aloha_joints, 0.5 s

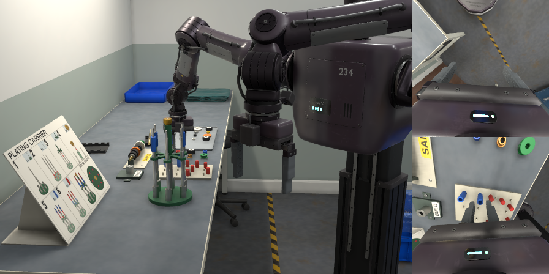R joints 144 67 89 77 43 29 58, 19 -730 85, 0 0 -100, -83 56 0, 26. L joints 129 17 -118 90 -75 37 158, 506 77 315, 0 0 -100, 0 100 0, 110. Torso joints 732. Base. Camera 1198 642 659, -67 -69 -28, -72 70 -1
[2.253, 0.296, -2.065, 1.563, -1.315, 0.649, 2.758, 1.00, 2.516, 1.161, 1.562, 1.338, 0.750, 0.503, 1.008, 0.23, 0.732, 0.000, 0.000, 0.000]

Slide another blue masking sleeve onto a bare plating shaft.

[2.252, 0.297, -2.065, 1.563, -1.315, 0.649, 2.757, 1.00, 2.494, 1.221, 1.636, 1.303, 0.684, 0.488, 0.982, 0.23, 0.732, 0.000, 0.000, 0.000]
